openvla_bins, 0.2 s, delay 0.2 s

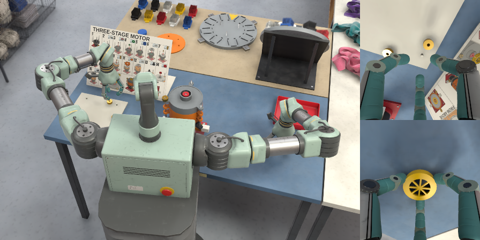R 437 114 1792, 0 68 74, 100 -5 5, 52, tips 0 -35 146, 29 18 145, -29 18 145. L -321 -124 1910, 0 68 74, -57 -60 56, 42, tips 0 29 146, 26 -15 147, -25 -15 146. Base. Camera 2211, 0 -68 -74

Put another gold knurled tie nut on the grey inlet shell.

128 128 128 128 128 128 68 128 128 128 128 128 128 128 128 128 127 128 129 127 123 122 76 128 128 128 128 128 128 128 128 128 128 128 128
